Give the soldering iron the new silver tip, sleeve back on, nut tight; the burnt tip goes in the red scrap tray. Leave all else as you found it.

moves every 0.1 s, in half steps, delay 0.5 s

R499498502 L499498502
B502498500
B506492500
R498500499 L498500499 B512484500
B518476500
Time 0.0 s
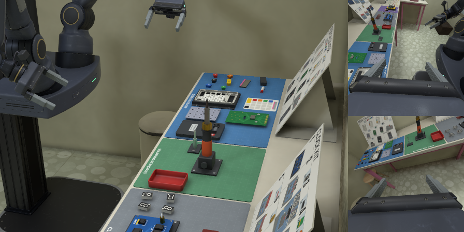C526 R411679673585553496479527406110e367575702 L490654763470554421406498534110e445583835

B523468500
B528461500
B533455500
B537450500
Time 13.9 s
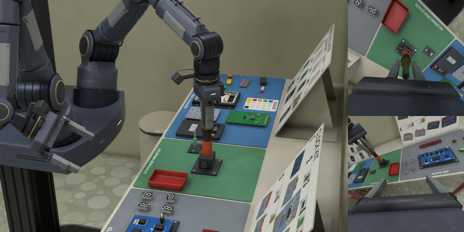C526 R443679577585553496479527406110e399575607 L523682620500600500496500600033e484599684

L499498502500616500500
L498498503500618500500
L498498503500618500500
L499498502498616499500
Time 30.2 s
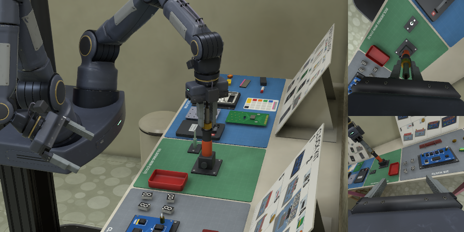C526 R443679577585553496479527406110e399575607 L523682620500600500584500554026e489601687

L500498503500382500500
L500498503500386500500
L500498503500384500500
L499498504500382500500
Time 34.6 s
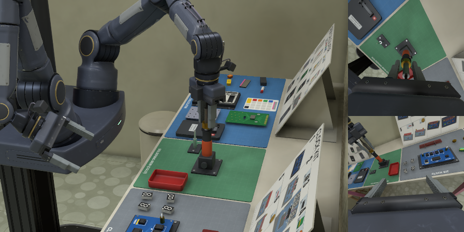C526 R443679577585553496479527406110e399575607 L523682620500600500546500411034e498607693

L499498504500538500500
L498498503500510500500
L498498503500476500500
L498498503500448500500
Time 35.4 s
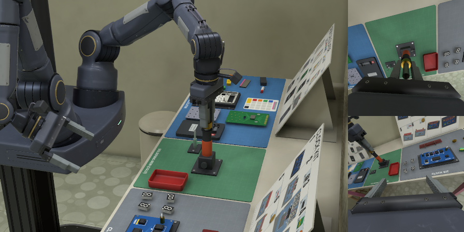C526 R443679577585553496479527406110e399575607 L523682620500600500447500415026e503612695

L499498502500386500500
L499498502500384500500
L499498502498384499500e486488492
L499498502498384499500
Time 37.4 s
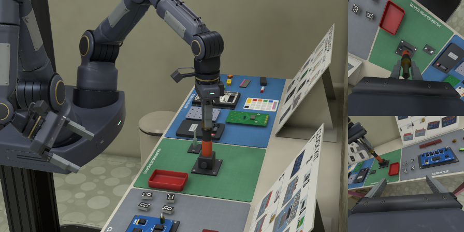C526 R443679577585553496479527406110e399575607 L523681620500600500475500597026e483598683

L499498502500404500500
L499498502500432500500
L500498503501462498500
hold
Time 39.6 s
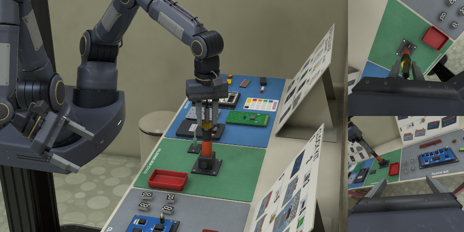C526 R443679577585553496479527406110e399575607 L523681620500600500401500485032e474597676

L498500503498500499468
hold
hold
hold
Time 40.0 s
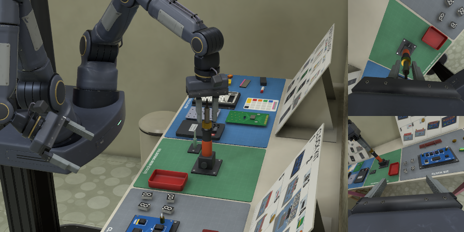C526 R443679577585553496479527406110e399575607 L523679620500600500401500485032e474597676

hold
hold
L499496502
L499492502
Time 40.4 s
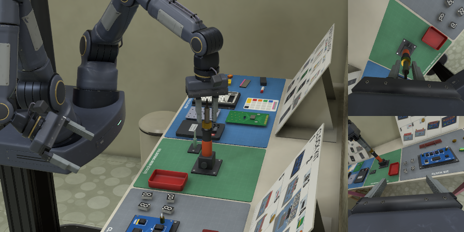C526 R443679577585553496479527406110e399575607 L523679620500600500401500485032e473596677

L499490502
L500488503
L500488503
L498490503
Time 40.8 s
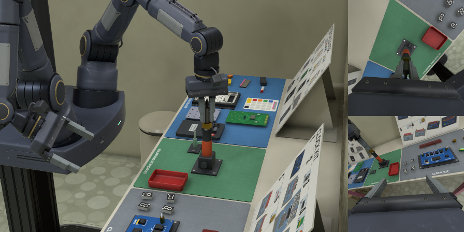C526 R443679577585553496479527406110e399575607 L523679620500600500401500485014e473596677

L498494503
hold
hold
R516496511497498500460 L499488502
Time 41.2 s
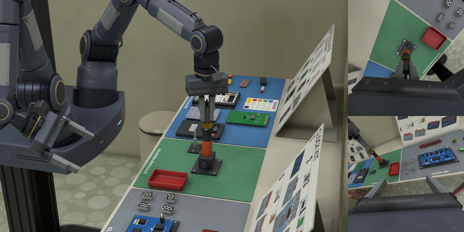C526 R443679577585553496479527406110e399575607 L523677620500600500401500485014e473596677

R536492522494494501460 L499474502
R560486540493490503460 L498456503
R578480549492486501500 L498446503
R590478556489484502500 L499438502
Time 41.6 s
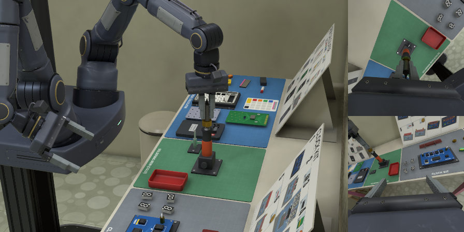C526 R443679577585553496479527406110e399575607 L523676620500600500401500485014e473596677

R596478558489484502460 L499436502
R598478559489484502460 L499434502
R597478560489482502463 L499438504
R596478558489482502500 L506454516491502499500
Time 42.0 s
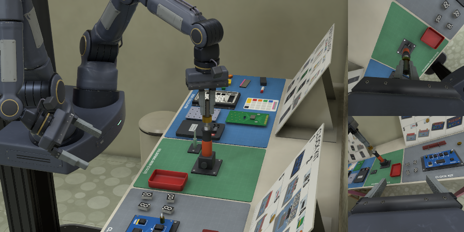C526 R452677583584554499484523404108e398573615 L523670620500600499401500485014e472594678

R598478559489484502500 L511472530478502497500
R597478560489484502500 L516490543469500495500
R594476558490484500500 L518500547466500496500
R577480547493486500500 L516504540471500497500
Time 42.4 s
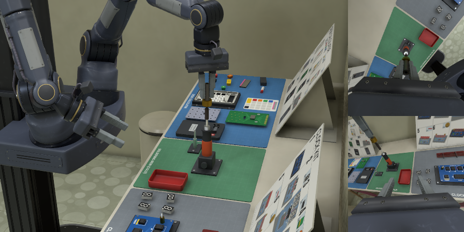C526 R470674592583556504493516402057e395573619 L523659620500600499401500485014e472593680

R558488536494490501500 L511504530478500497500
R545492527494494501500 L508502523482500497500
R540494526496494502500 L508502523485500497500
R540496526497494500500 L509502526484500499500
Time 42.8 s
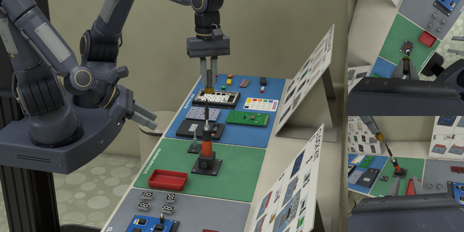C526 R490670604581558509505508400035e394575609 L525652625502599487401501485014e470587690

R538500522496494499500 L507502525484500499500
R536502518496494499500 L508502523485500497500
R535502520 L507502522485500497500
R537506516497496500500 L509504526481500496500
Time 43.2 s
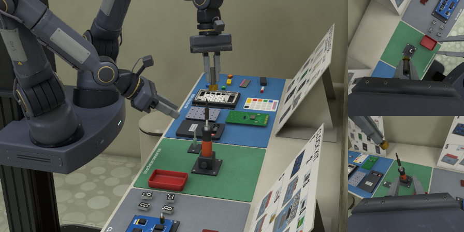C526 R503667612580559512512504401035e401578596 L528654631505595470401500486014e470582702

R547516520 L514504536473500496500
R552526517 L518506544466500496500
R546528515e569506519 L519506550465500495500
R530522509e552506517 L519506550465500495500
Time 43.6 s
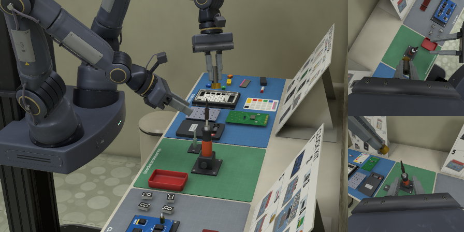C526 R513668616579560515517501402035e412579596 L531655636507591458401500485014e470580712

R511510505e525502510 L515504545466500496500
R502502501e508502503 L516504540471500497500
L511502530479500495500
L506500519488500496500
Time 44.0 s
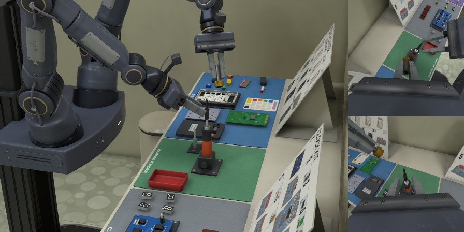C526 R523672620578561515519500402035e426580599 L534656644509580441401500485014e472579725

hold
hold
hold
hold
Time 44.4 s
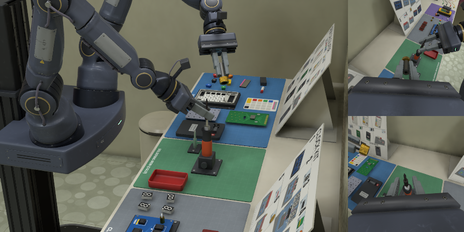C526 R526674621578561515519500402035e429580600 L538657653511565425401500485014e474581735

hold
hold
R497496500 L497500500
L497500498
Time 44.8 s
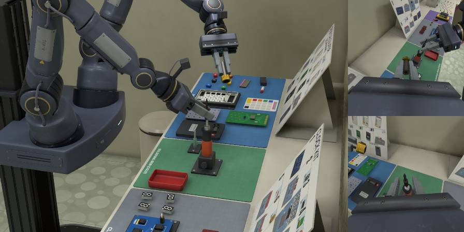C526 R526674621578560515519500402035e429580600 L539657654512562422401500485014e474581736

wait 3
R497498500500498500465
hold
R497498500500500500500
hold
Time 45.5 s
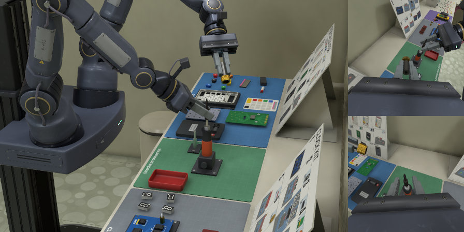C526 R526674621578560515519500402035e428580600 L539658654512562422401500485014e474581736

hold
hold
hold
hold
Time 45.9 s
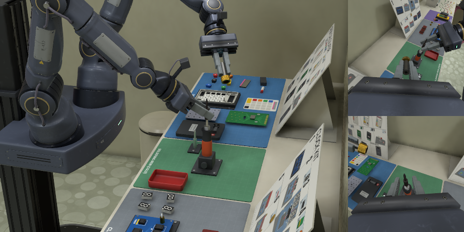C526 R525674620578561516519500402019e428580600 L539658654512562422401500485014e474581736

R499488502
R499476502
R497458500
R492450497499500502500
R471466482498502510500
R445494467497506522500e446500477
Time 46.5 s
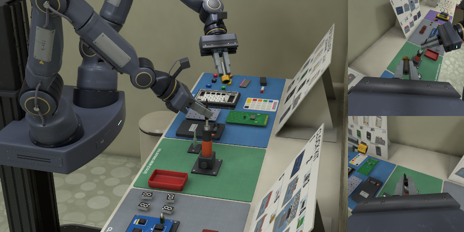C526 R525673621578561515519500402010e428580600 L539658654512562422401500485014e474581736

R428528457497508532500
R427558451496510537500
R431580459497508539500
R436588463494508540500
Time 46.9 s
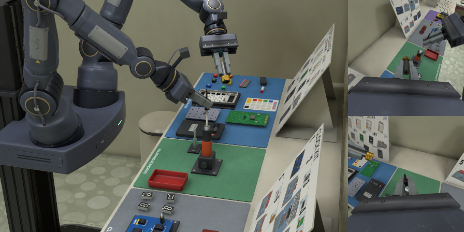C526 R525666620577562515519500402010e422578600 L539658654512562422401500485014e474581736

R436594465494510540500
R438592466495510538500
R438592466495508538500
R444584468495508535500
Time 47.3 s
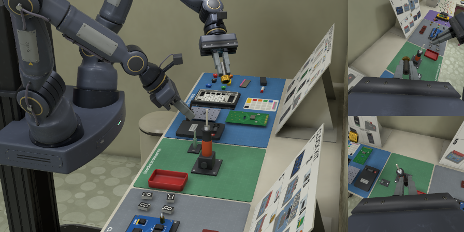C526 R509675610560580509513502401010e414579595 L538658654512562422401500485014e474581736

R457562477496506527500
R473540486497504518500
R486518492
hold
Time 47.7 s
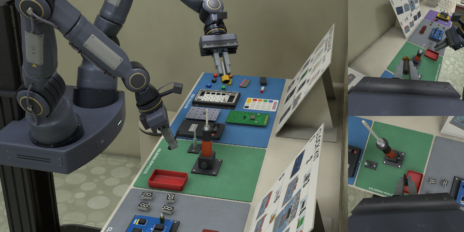C526 R497695603536593503506501400010e424582592 L539658654512562422401500485014e474581736

hold
hold
R497510500
R497522500
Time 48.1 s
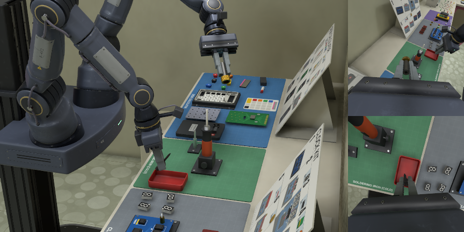C526 R490705599522598500503500400010e431585590 L539658654512562422401500485014e474581736

R497530500500502500500
R497532500
R497528500
R497522500500500500510
R497512500500500500509
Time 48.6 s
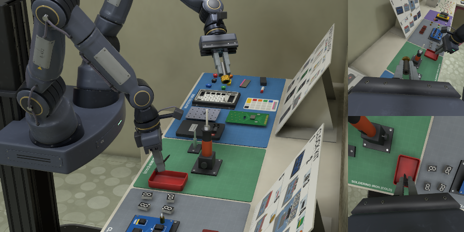C526 R490706599522598500503500400010e432585590 L538658654512562422401500485014e474581736

hold
hold
hold
hold
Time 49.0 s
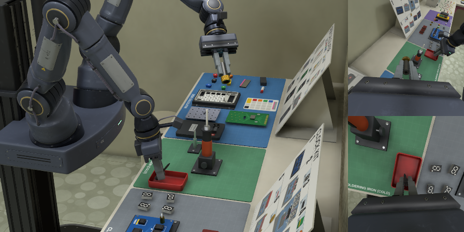C526 R490712599522598500502500400010e438588591 L539658654512562422401500485014e474581736

hold
hold
hold
R500480500501498496500
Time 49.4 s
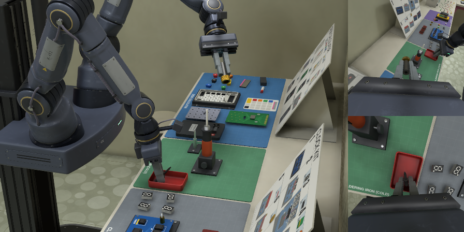C526 R490714599522598500502500400019e439588591 L539658654512562422401500485014e474581736

R500460503502496494516
R506442519503490485500
R515442542506486477500
R522456562506482470500
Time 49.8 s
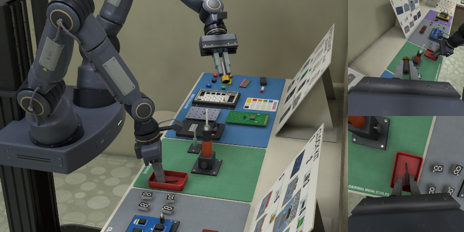C526 R490714599522598500502500400019e439588591 L539658654512562422401500485014e474581736

R525476576507480469500
R525488583509478467500
R524494585510480468500e548484582
R524496585509480470500e558492585
